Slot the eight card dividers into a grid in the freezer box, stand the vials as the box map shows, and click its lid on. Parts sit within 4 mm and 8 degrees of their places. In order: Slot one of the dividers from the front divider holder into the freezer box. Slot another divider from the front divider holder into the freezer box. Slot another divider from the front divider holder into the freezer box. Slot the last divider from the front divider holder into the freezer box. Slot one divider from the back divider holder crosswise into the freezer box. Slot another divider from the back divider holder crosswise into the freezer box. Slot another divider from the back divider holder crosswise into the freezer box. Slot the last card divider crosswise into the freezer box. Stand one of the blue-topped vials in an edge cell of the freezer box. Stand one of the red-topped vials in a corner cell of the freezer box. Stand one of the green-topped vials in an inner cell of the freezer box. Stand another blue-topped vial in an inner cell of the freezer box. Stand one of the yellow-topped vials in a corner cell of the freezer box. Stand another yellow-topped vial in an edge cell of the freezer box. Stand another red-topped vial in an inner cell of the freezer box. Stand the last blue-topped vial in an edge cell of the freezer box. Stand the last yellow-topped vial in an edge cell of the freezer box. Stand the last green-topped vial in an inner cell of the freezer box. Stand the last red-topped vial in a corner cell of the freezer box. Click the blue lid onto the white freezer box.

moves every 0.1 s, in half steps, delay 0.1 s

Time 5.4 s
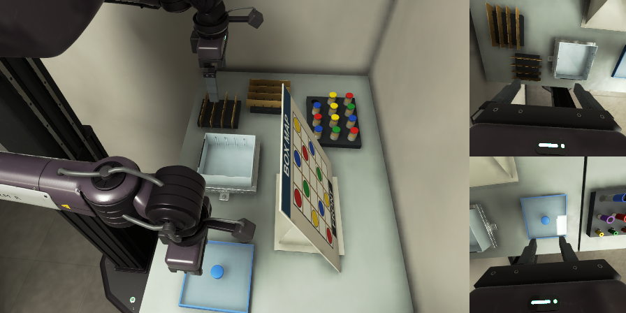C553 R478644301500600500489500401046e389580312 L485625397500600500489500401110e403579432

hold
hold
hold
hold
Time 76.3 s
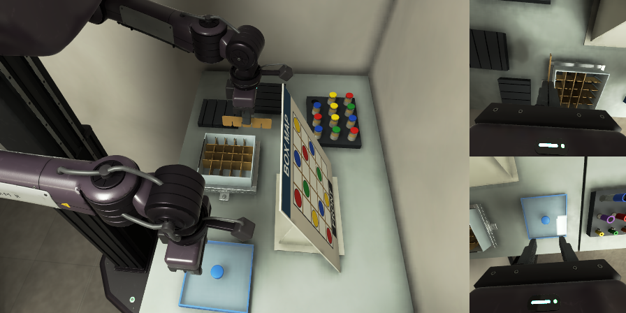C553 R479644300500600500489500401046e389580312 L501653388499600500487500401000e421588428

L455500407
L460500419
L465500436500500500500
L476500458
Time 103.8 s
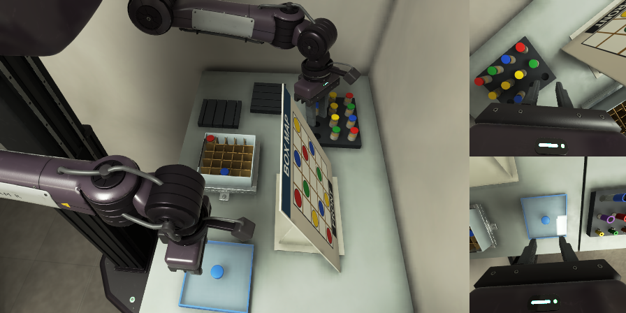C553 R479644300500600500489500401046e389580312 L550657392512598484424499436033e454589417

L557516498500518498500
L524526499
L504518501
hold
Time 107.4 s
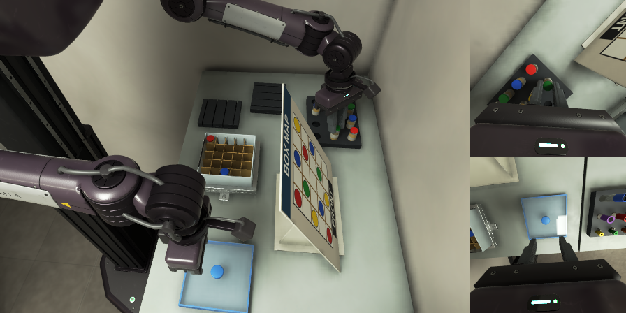C553 R479644300500600500489500401046e389580312 L560663391511598484416500445020e472583418

L488424501
L455444510
L420470518
L401490516
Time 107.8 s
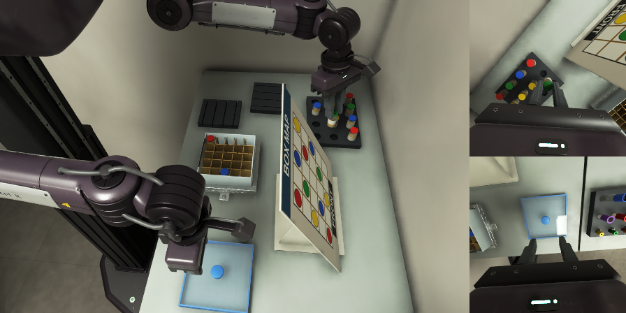C553 R479644300500600500489500401046e389580312 L554650392511598484416500445020e464586415

L402498509
L418500502500494500500
L438500497500486500500
L447502493500476500500
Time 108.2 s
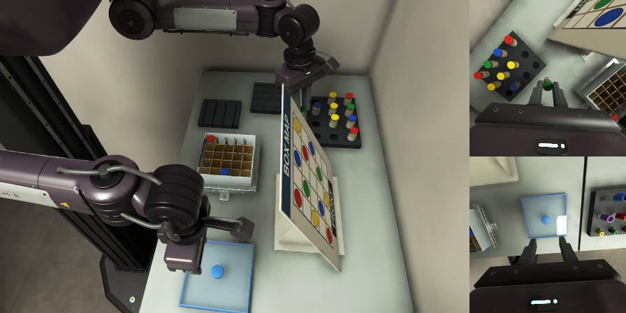C553 R478644300500600500489500401046e389580312 L535649394512598484418501443020e444590414

L451502492500468500500
L451500490500464500500
L448500489498464500500
L446500487498466500500
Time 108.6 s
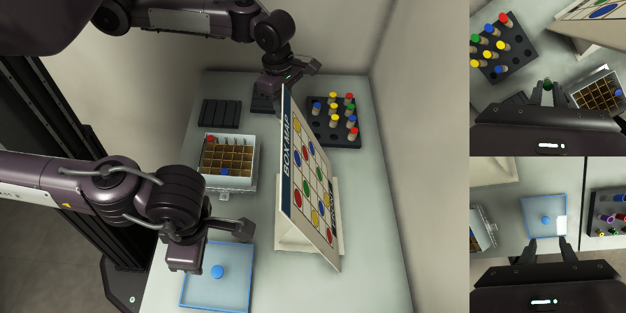C553 R479644300500600500489500401046e389580312 L524650392515598487435501424020e431590419

L445500483500466500500
L445500481500464500500
L447500481500464500500
L448500479500466500500
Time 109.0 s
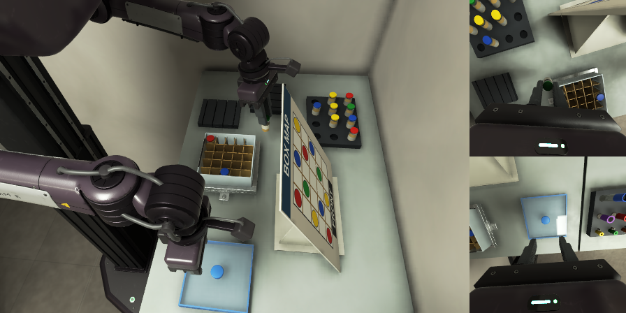C553 R479644300500600500489500401046e389580312 L512650388518598492457500409020e421588428

L448500477500466500500
L447500473500466500500
L448500468500468500500
L442500460500480500500
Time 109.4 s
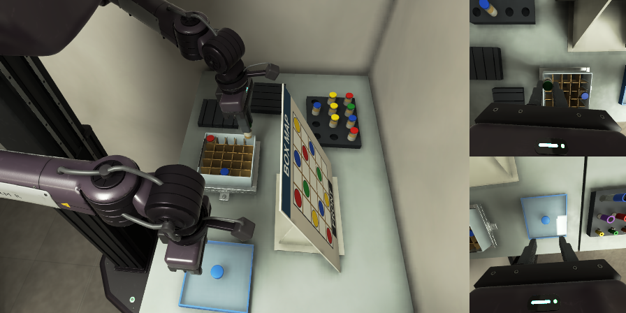C553 R479644300500600500489500401046e390580312 L501650382520598497482500402020e422585441

L434500449
L430500442
L436500442
L453500455
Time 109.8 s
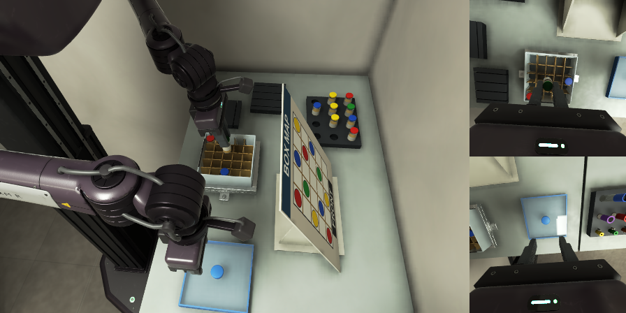C553 R479644300500600500489500401046e390580312 L487650371520598498489501401020e432583450

L469500470
L482498483
hold
hold
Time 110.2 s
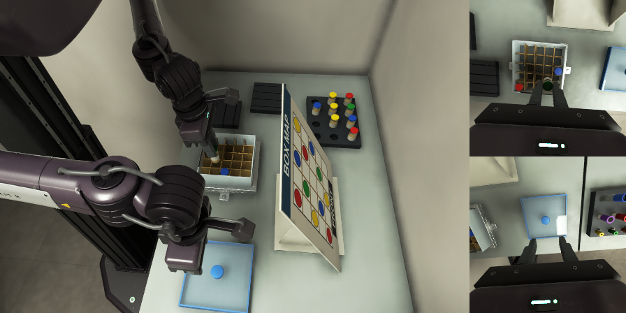C553 R479644300500600500489500401046e389580312 L482650365520598498488500401020e440584449

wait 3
L498500500
hold
hold
L500508502
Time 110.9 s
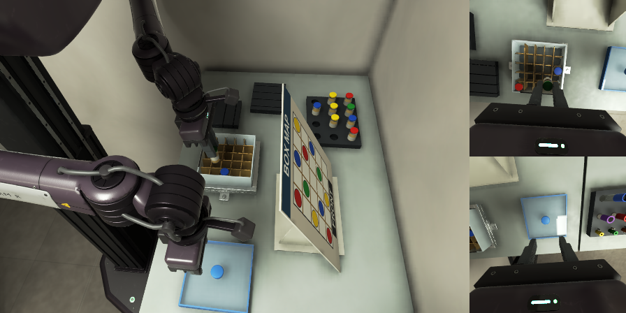C553 R479644300500600500489500401046e389580312 L482650365520598498488500401020e439584449

L500518502
L500522500
L498522500
L498528500
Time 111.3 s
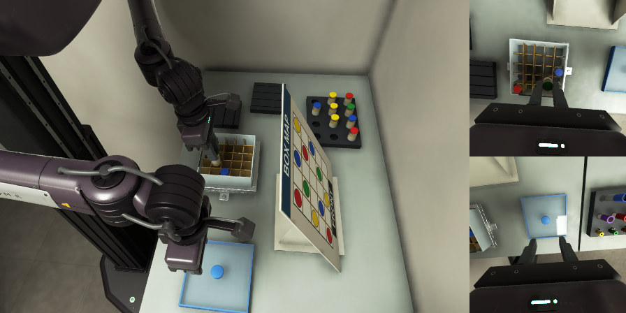C553 R479644300500600500489500401046e389580312 L482654366520598498488500401020e438585448

L498534500498498500500
L498536500
L498532500500500500500
L500518502
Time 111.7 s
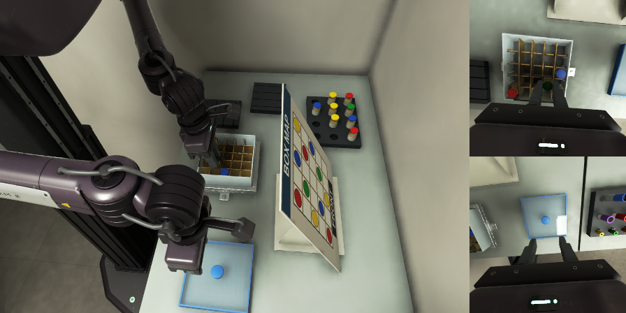C553 R479644300500600500489500401046e389580312 L482662366519598498489500401020e435585445

hold
hold
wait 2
L496498501500500500510
L496500501500500500507
